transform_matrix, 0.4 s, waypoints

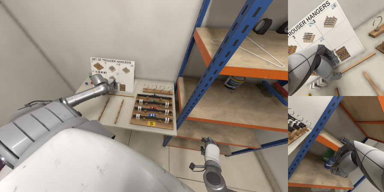R 447 -186 922, 49 5 -87, 87 7 49, 26, tips 15 30 134, 25 71 135, 6 72 136, -11 72 131. L 474 589 945, 3 -5 -100, -91 -42 0, 31, tips 15 -27 134, 26 -75 135, 7 -74 135, -11 -43 71. Base. Head 33 51. Camera 117 43 1594, 53 34 -78, 55 -84 0
right matrix: -0.084 0.867 0.491 0.447 0.996 0.071 0.046 -0.186 0.005 0.493 -0.870 0.922; gripper: 0.026; thumb: 0.015 0.030 0.134; index: 0.025 0.071 0.135; middle: 0.006 0.072 0.136; ring: -0.011 0.072 0.131
left matrix: 0.417 -0.908 0.027 0.474 -0.907 -0.418 -0.050 0.589 0.057 -0.003 -0.998 0.945; gripper: 0.031; thumb: 0.015 -0.027 0.134; index: 0.026 -0.075 0.135; middle: 0.007 -0.074 0.135; ring: -0.011 -0.043 0.071
base: 0.000 0.000 0.000
head: 0.577 0.888

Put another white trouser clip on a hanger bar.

left matrix: 0.421 -0.907 0.009 0.437 -0.907 -0.421 0.001 0.707 0.003 -0.008 -1.000 0.926; gripper: 0.032; thumb: 0.014 -0.027 0.134; index: 0.026 -0.076 0.135
